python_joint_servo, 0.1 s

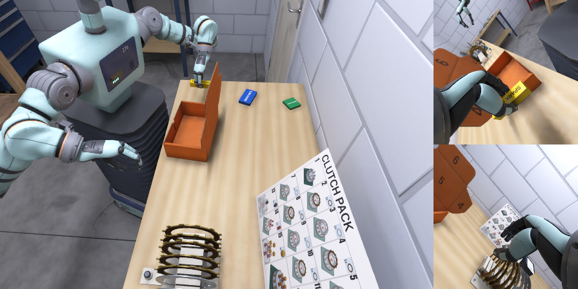R joints 6 72 38 125 114 -84 28, 422 -360 268, 33 16 -93, 83 42 37, 26, tips 13 20 104, 18 59 105, 4 59 105. L joints 38 50 -11 138 122 -112 32, 343 146 139, 0 1 -100, -24 97 1, 19, tips 12 -21 104, 18 -52 106, 3 -53 105. Torso joints 230. Base. Camera 751 -576 745, -27 58 -77, 91 41 -1
right.servo_j([0.109, 1.258, 0.657, 2.176, 1.991, -1.462, 0.490])
right.gripper.move(0.026)
right.move_thumb(0.013, 0.020, 0.104)
right.move_index(0.018, 0.059, 0.105)
right.move_middle(0.004, 0.059, 0.105)
left.servo_j([0.665, 0.876, -0.194, 2.402, 2.124, -1.959, 0.552])
left.gripper.move(0.019)
left.move_thumb(0.012, -0.021, 0.104)
left.move_index(0.018, -0.052, 0.106)
left.move_middle(0.003, -0.053, 0.105)
torso.move(0.230)
base.move(0.000, 0.000, 0.000)

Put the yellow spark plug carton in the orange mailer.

right.servo_j([0.107, 1.255, 0.658, 2.176, 1.991, -1.462, 0.488])
right.move_thumb(0.012, 0.020, 0.105)
right.move_middle(0.003, 0.059, 0.105)
left.servo_j([0.802, 0.752, -0.356, 2.356, 2.002, -1.963, 0.656])
left.gripper.move(0.004)
left.move_thumb(0.013, -0.031, 0.102)
left.move_index(0.017, -0.044, 0.103)
left.move_middle(0.003, -0.050, 0.104)
